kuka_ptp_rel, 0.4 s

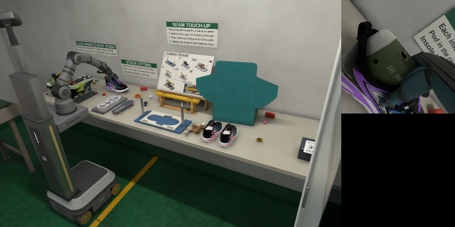R joints 4 35 9 91 -22 17 17, 616 36 79, 2 -4 -100, 100 5 2, 55, tips 13 2 106, 18 70 105, 4 68 105. Torso joints 502. Base. Camera -929 -1600 922, 72 49 -48, 53 -85 -7

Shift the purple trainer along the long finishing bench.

PTP_REL {A1 -0.64, A2 0.67, A3 -0.75, A4 0.30, A5 -0.34, A6 -1.03, A7 0.63}
GRIP(39.9)
